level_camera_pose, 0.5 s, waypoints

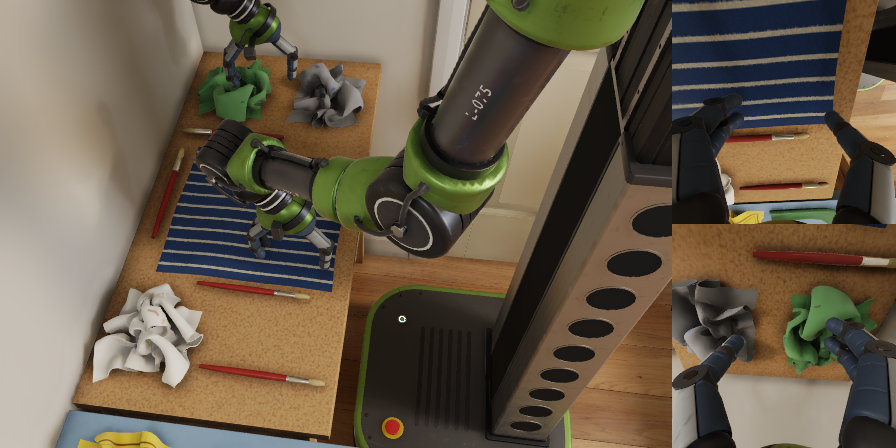R -165 852 940, 0 100 0, -100 0 -4, 90, tips 0 -54 146, 12 53 147, -12 53 147. L -97 896 563, 0 100 0, 95 0 -31, 90, tips 0 54 146, 12 -53 147, -12 -53 147. Base. Camera 1697, -2 82 57, 100 3 0
R459713485500600500400500496090t500500500i500500500m500500500 L476724391500600500595500469090t500500500i500500500m500500500 B500500500

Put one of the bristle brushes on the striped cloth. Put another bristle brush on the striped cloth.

R456714481500600500405500469047t500523483i500477484m500477484 L472723388501600500583499444048t500478484i500523484m500523484
